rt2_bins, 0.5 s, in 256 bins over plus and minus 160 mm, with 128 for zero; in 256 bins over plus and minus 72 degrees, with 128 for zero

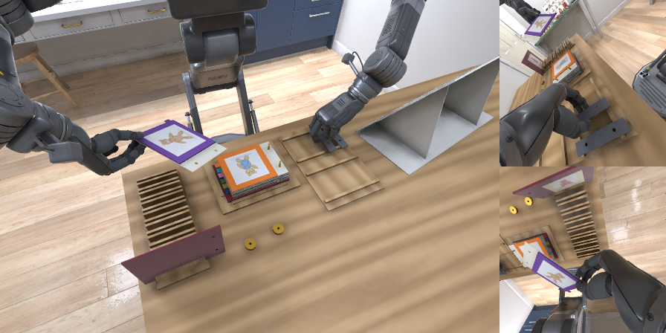R 468 -269 189, -62 71 -35, 22 -26 -94, 0, tips 16 40 124, 25 54 125, 6 54 124, -10 43 56, -22 42 50. L 427 188 25, 0 -3 -100, -11 99 -3, 20, tips 15 -30 124, 24 -64 125, 6 -64 125, -10 -40 59, -20 -38 55. Base. Camera 870 -165 556, -59 18 -79, 30 96 0

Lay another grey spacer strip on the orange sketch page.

0 128 128 128 128 128 128 255 128 128 128 128 128 128 128 128 128 128 128 128 128 128 128 141 84 162 128 128 128 243 128 128 128 128 128 128 128 128 128 128 128 128 128 128 128 128 128 128
